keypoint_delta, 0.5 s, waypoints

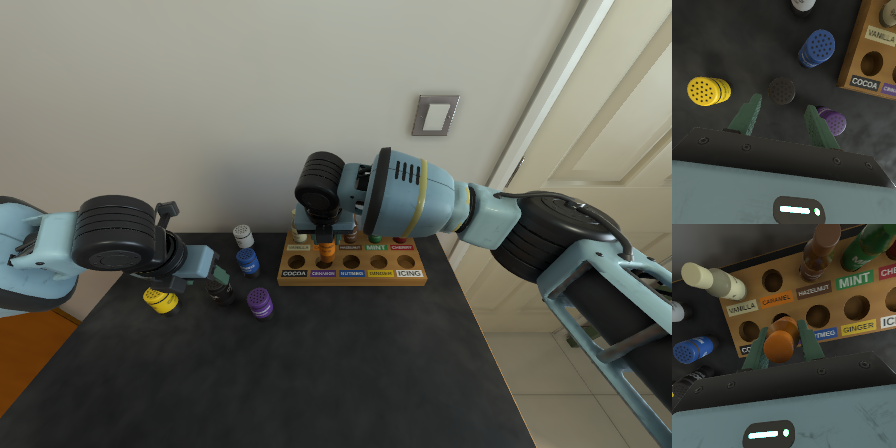R -22 380 368, 0 94 33, 100 0 -1, 37. L -262 385 262, 0 94 34, 100 1 0, 61. Base. Head 0 42. Camera 1352, 0 67 74, 100 0 0

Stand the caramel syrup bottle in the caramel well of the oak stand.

R492509568504499500493499500 L500500500 B500500500
